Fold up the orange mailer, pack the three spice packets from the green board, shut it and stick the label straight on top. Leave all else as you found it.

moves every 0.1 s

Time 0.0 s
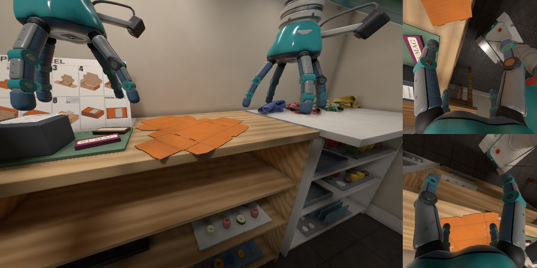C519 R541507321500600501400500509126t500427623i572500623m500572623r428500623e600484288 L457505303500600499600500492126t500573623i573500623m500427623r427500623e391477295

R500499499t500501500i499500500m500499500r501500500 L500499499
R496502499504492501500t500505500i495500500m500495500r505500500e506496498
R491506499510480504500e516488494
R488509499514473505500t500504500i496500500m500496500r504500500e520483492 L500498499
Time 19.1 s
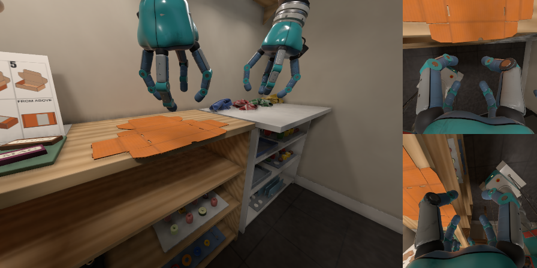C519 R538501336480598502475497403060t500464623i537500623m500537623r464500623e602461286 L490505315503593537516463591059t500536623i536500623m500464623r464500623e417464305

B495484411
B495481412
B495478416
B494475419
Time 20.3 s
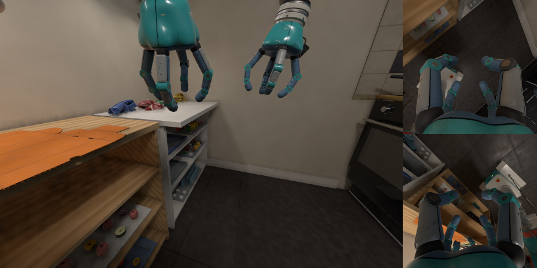C519 R538501336479598502475497403060t500464623i537500623m500537623r464500623e602461286 L490505315503593537517463591059t500536623i536500623m500464623r464500623e417464304

R497498499 B497455497
R499497498500500500500 L499497497 B503455498
B513454506
B524454516
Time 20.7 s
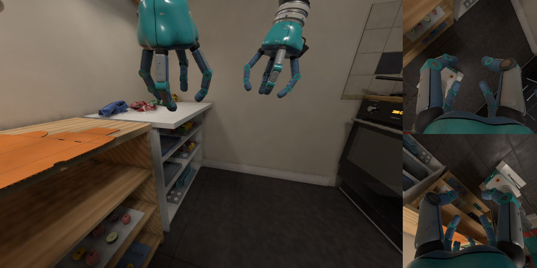C519 R538501336479598502475497403060t500464623i537500623m500537623r464500623e602461287 L490505315503593538517462591059t500536623i536500623m500464623r464500623e417464305

R498500502 B534455520
B543456522
L500498500 B550457522
B556458523
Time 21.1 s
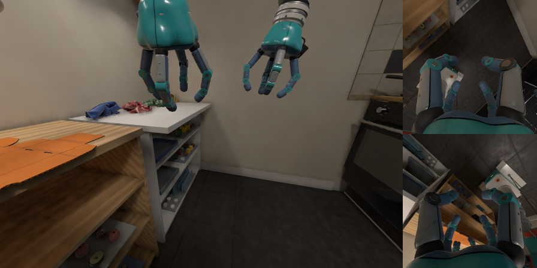C519 R538501336479598502475497403060t500464623i537500623m500537623r464500623e602461286 L489505315503593537517463591059t500536623i536500623m500464623r464500623e417464305

B560459523
B561460523
B561461523
B559462523
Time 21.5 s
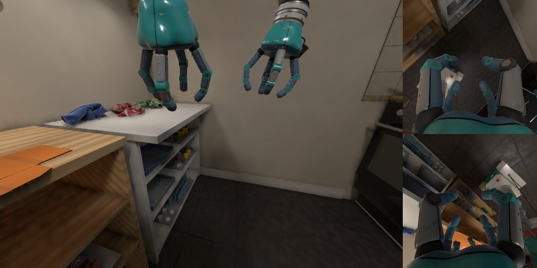C519 R538501336479598502475496403060t500464623i537500623m500537623r464500623e602461286 L489505315503593537517463591059t500536623i536500623m500464623r464500623e417464304

B554463523
B547464523
B538465524
R499497497 B529465524
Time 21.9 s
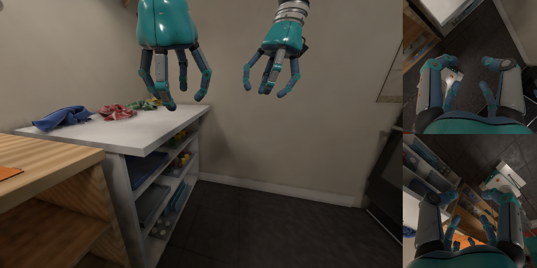C520 R538501336479598502475496403060t500464623i537500623m500537623r464500623e602461286 L489505315503593537517463591059t500536623i536500623m500464623r464500623e417464304

B519465524
hold
hold
hold
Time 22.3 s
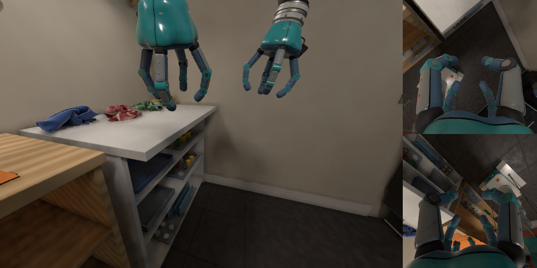C519 R537501335479598502475496403060t500464623i537500623m500537623r464500623e602461286 L489505315503593537516463591059t500536623i536500623m500464623r464500623e417464304

hold
R503500501
hold
hold
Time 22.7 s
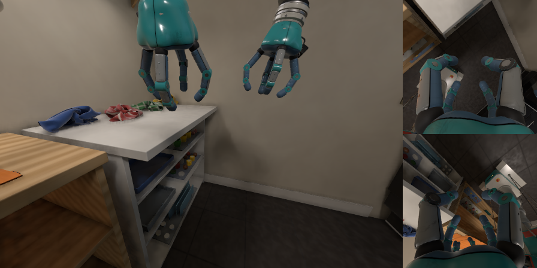C519 R538501336480598502475496403060t500464623i537500623m500537623r464500623e602461286 L489505315503593537517463591059t500536623i536500623m500464623r464500623e417464304

hold
hold
hold
B500500500
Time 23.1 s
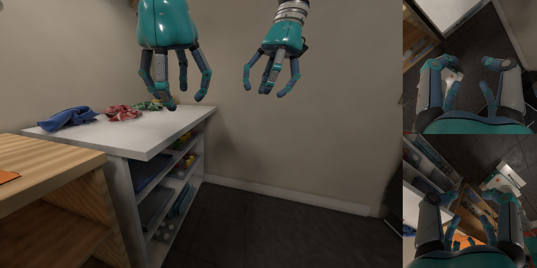C519 R538501336479598502475497403060t500464623i537500623m500537623r464500623e602461286 L489505315503593537517463591059t500536623i536500623m500464623r464500623e417464304

B500500503
B496500506
B495500514
B496500524
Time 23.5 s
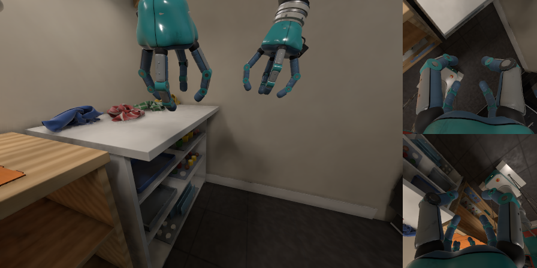C519 R538501336479598502475497403060t500464623i537500623m500537623r464500623e602461286 L489505315503593537517463591059t500536623i536500623m500464623r464500623e417464305

B497501535
R499500501 L499500501 B498502542
R499499500 L499499499 B498503548
B498505552
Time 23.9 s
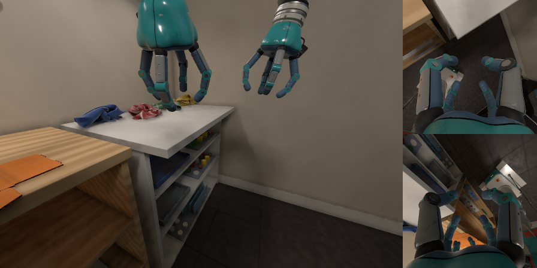C519 R537501336479598502475496403060t500464623i537500623m500537623r464500623e602461286 L489505315503593537517463591059t500536623i536500623m500464623r464500623e417464304

R499498499 B499507558
B499509563
B498511567
L499498500 B498513570
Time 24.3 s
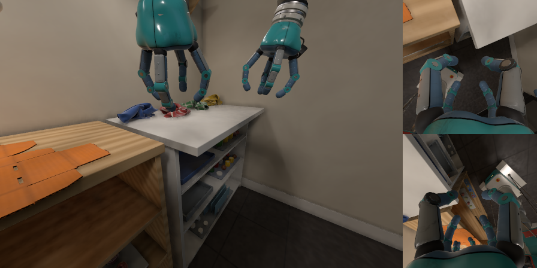C519 R537501336480598502475496403060t500464623i537500623m500537623r464500623e601461286 L489505315503593537516463591059t500536623i536500623m500464623r464500623e417464304

R500498499 B499516576
B500518581
L499499500 B500521581
B500524578
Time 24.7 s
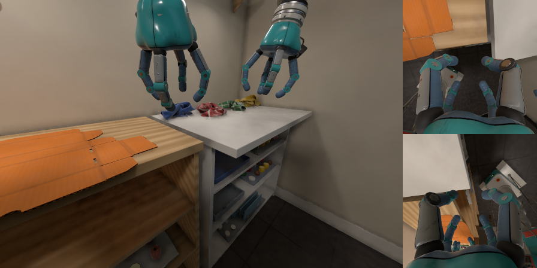C519 R537501336479598502475496403060t500464623i537500623m500537623r464500623e601461286 L489505315503593537517463591059t500536623i536500623m500464623r464500623e416464304

R500498500 B500527575
B500531575
B499533576
R499498499 B499536572
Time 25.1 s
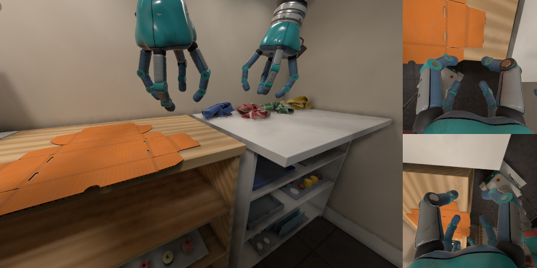C519 R537501336479598502475496403060t500464623i537500623m500537623r464500623e601461286 L489505315503593537516463591059t500536623i536500623m500464623r464500623e416464304

B499540570
B499543567
B499546558
B498549551
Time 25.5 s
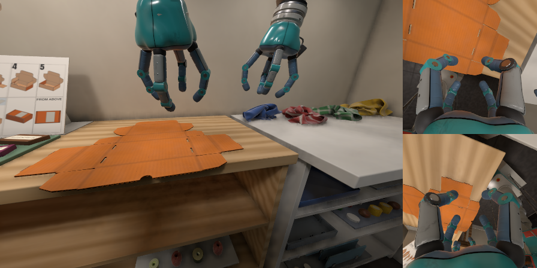C519 R537501336479598502475497403060t500464623i537500623m500537623r464500623e601461287 L489505315503593537517463591059t500536623i536500623m500464623r464500623e416464304

B498553543
B497555543
B497558538
B497560530
